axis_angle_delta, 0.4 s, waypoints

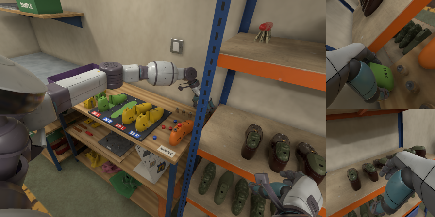R 690 -281 1081, 39 58 -72, 91 -38 19, 80, tips 21 8 153, 30 108 155, 6 108 154. L 987 271 901, 19 9 -98, -40 92 1, 55, tips 21 -20 153, 31 -95 154, 7 -97 154. Base. Camera 268 -335 1514, 47 68 -57, 84 -54 4

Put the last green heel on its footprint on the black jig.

right position: -0.1 0.0 0.1; gripper: 8.0; thumb: 0.0 0.0 0.0; index: 0.0 0.0 0.0; middle: 0.0 0.0 0.0
left position: -3.4 1.8 8.6; rotation: -0.01 -0.05 1.00 6.2; gripper: 4.0; thumb: 0.6 -5.4 -1.9; index: -0.1 3.6 -1.0; middle: 0.0 2.0 -0.5
base: 0.0 0.0 0.0
